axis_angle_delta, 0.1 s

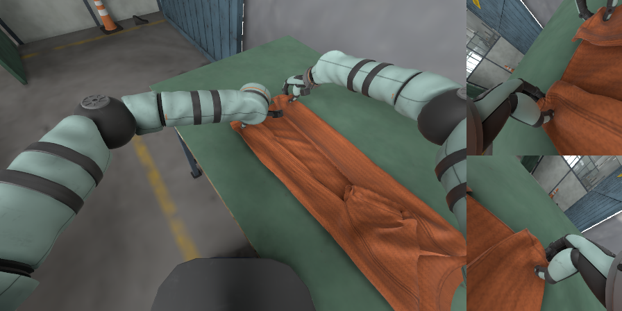R 725 -210 13, 1 1 -100, 86 50 1, 11, tips 13 30 102, 17 53 104, 4 54 105. L 599 -28 13, 1 0 -100, -96 -28 -1, 11, tips 14 -31 102, 18 -54 105, 4 -56 105. Base. Head 0 45. Camera 187 -1 469, 53 0 -85, 0 -100 0

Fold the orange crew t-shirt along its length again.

right position: 0.1 -0.1 -0.4; rotation: -0.44 0.86 0.24 0.1; gripper: 1.8; thumb: -0.1 -0.7 0.2; index: 0.1 0.2 0.1; middle: 0.0 0.1 0.0
left position: 0.0 0.0 -0.5; rotation: 0.55 0.83 0.01 0.2; gripper: 1.9; thumb: -0.1 0.8 0.2; index: 0.0 -0.1 0.0; middle: 0.0 -0.1 0.0
base: 0.0 0.0 0.0
head: 0.0 -0.1
